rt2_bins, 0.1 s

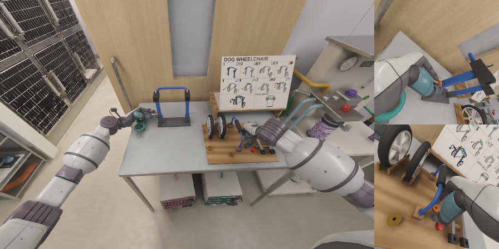R 560 -352 911, -1 -9 -100, 99 -11 0, 17, tips 21 32 153, 23 84 155, 9 54 93. L 759 165 955, -2 -99 -11, -97 -1 25, 7, tips 23 -40 153, 23 -79 155, 9 -56 79. Head -3 47. Camera 125 -4 1536, 68 -3 -73, -5 -100 0

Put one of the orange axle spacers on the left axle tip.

0 128 128 128 128 128 128 219 128 128 128 128 128 128 128 128 128 128 128 128 128 128 128 228 128 131 128 127 125 128 128 128 129 128 128
